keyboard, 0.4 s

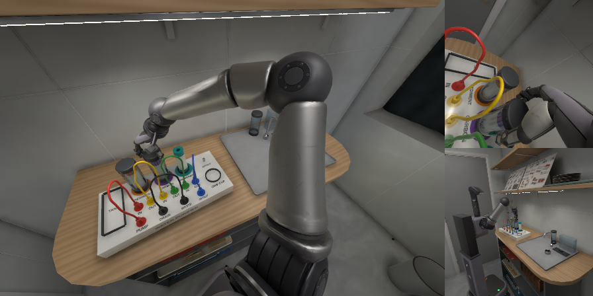R -240 373 338, 1 100 -1, -96 1 28, 68, tips 13 -1 104, 20 80 105, 5 80 105, -8 34 54. Base. Head -43 45. Camera 1411, 0 70 71, 100 0 0

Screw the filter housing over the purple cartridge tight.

> d1 w1 q45 x3
